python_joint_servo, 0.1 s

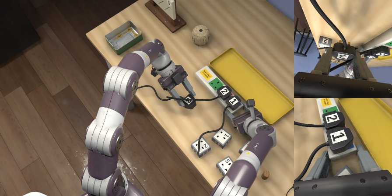R joints -23 73 9 37 -118 -47 -99, 617 206 23, 15 77 -62, 99 -15 6, 63. L joints 38 37 20 73 -140 -79 44, 466 326 106, 13 -70 -70, 98 19 -1, 49. Torso joints 602. Camera 151 -188 1293, 14 45 -88, 85 -51 -12
right.servo_j([-0.402, 1.266, 0.158, 0.645, -2.051, -0.820, -1.735])
right.gripper.move(0.063)
left.servo_j([0.661, 0.639, 0.354, 1.276, -2.437, -1.370, 0.776])
left.gripper.move(0.049)
torso.move(0.602)

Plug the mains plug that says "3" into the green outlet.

right.servo_j([-0.405, 1.273, 0.157, 0.643, -2.060, -0.812, -1.729])
right.gripper.move(0.060)
left.servo_j([0.633, 0.534, 0.361, 1.353, -2.397, -1.204, 0.960])
left.gripper.move(0.039)
